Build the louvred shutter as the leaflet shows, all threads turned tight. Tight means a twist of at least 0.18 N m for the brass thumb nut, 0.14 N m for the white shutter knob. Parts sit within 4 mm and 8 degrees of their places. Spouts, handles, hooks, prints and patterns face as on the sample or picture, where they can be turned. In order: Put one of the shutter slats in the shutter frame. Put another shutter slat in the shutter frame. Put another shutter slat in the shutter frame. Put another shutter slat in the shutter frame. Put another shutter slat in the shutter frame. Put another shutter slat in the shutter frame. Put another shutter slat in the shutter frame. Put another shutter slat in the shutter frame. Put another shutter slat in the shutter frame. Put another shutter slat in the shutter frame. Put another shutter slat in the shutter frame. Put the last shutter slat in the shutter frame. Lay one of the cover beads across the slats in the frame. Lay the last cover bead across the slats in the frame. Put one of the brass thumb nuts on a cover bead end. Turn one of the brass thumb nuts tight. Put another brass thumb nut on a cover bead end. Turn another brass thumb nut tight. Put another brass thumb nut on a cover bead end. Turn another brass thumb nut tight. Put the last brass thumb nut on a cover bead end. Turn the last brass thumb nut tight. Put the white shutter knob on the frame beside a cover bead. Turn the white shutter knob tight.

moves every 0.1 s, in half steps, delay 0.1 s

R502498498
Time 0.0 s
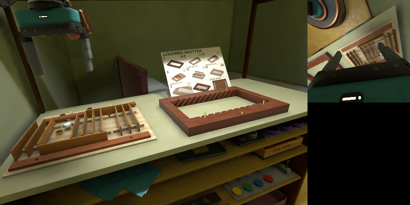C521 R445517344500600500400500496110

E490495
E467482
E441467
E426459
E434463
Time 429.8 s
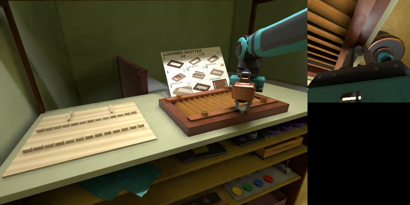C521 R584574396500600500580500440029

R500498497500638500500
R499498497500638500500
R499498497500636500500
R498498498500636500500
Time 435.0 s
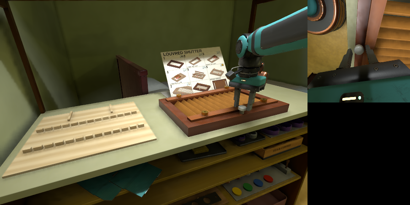C521 R583571395500600500442500581040

R483394554
R479384564
R479384566
R480394562
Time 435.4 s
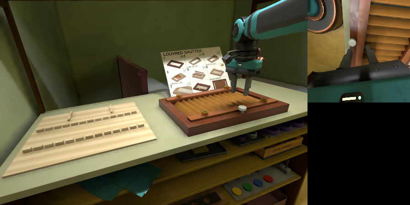C521 R581557403500600500442500581040

R483410552
R488430538
R491450526
R495468514
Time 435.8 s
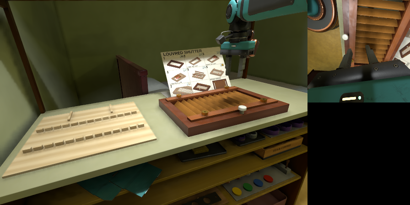C521 R578541412500600500442500581040

hold
hold
hold
hold
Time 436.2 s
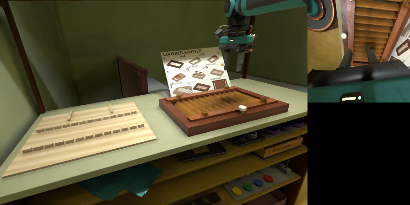C521 R578538414500600500442500581040

hold
hold
hold
hold
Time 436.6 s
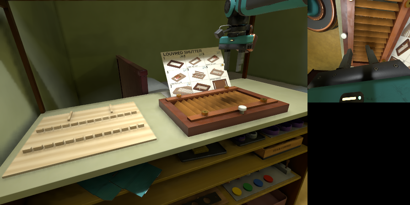C521 R578538414500600500442500581040

hold
hold
